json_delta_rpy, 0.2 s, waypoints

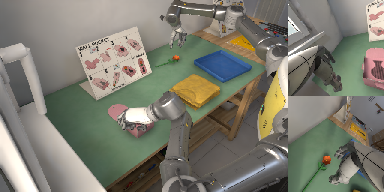R 612 -600 140, 12 13 -98, -53 -83 -17, 67, tips 12 10 134, 26 92 135, 7 93 135, -11 44 72. L 626 172 148, 23 -11 -97, -95 -24 -20, 31, tips 14 -18 123, 16 -83 124, 6 -47 80, -11 -43 72. Base. Camera 380 790 858, 23 -74 -64, -95 -31 2

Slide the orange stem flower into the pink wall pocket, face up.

{"right": {"position": {"x": -7.5, "y": -36.5, "z": -20.6}, "rotation": {"roll": 0.0, "pitch": 1.6, "yaw": -6.5}, "grip": 0.65, "thumb": {"thumb_x": 0.3, "thumb_y": -0.3, "thumb_z": 0.0}, "index": {"index_x": 0.0, "index_y": -0.2, "index_z": 0.0}, "middle": {"middle_x": 0.0, "middle_y": -0.3, "middle_z": 0.0}, "ring": {"ring_x": 0.0, "ring_y": 0.2, "ring_z": -0.3}}, "left": {"position": {"x": 0.1, "y": 0.0, "z": -0.2}, "rotation": {"roll": -0.1, "pitch": 0.0, "yaw": 0.0}, "thumb": {"thumb_x": -0.3, "thumb_y": 0.2, "thumb_z": 0.0}, "index": {"index_x": -0.3, "index_y": -0.1, "index_z": 0.0}, "middle": {"middle_x": 0.0, "middle_y": 0.0, "middle_z": 0.4}, "ring": {"ring_x": 0.0, "ring_y": 0.0, "ring_z": 0.3}}, "base": {"forward": 0.1, "left": 0.0, "turn_left": 0.0}}
